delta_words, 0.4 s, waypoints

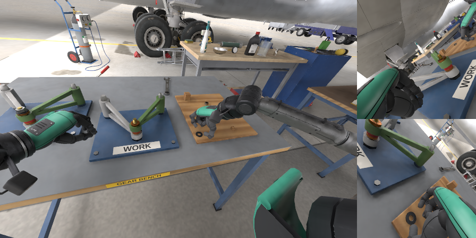R 123 358 367, 1 100 0, -63 0 78, 23, tips 17 20 107, 16 74 108, 6 43 74, -10 41 66, -22 39 60. L -234 318 284, 22 80 55, -31 60 -74, 0, tips 15 -41 123, 21 -51 125, 4 -50 125, -12 -51 122, -27 -53 110. Base. Head -31 30. Camera 373, 7 64 77, 99 -11 0

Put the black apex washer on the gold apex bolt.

R left 2 down 21 tipaway 0 open 1t500500500i500499500m500500500r500500500l500500500 Lt501497499i500502499m500500500r500500500l500500500
